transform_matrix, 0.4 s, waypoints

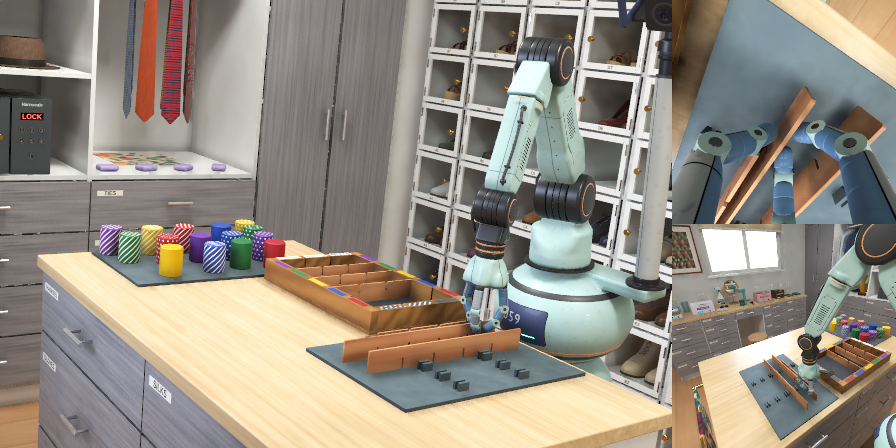R 353 121 47, 0 0 -100, 3 100 0, 16, tips 0 -16 147, 14 8 147, -14 8 147. Base. Camera 1700 1334 601, -60 -77 -20, -80 59 10
matrix: -0.999 0.035 0.001 0.353 0.035 0.999 -0.002 0.121 -0.001 -0.002 -1.000 0.047; gripper: 0.016; thumb: 0.000 -0.016 0.147; index: 0.014 0.008 0.147; middle: -0.014 0.008 0.147
base: 0.000 0.000 0.000

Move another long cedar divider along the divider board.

matrix: -0.999 0.035 0.001 0.353 0.035 0.999 -0.001 0.121 -0.001 -0.001 -1.000 0.047; gripper: 0.001; thumb: 0.000 -0.008 0.147; index: 0.007 0.005 0.147; middle: -0.006 0.003 0.147
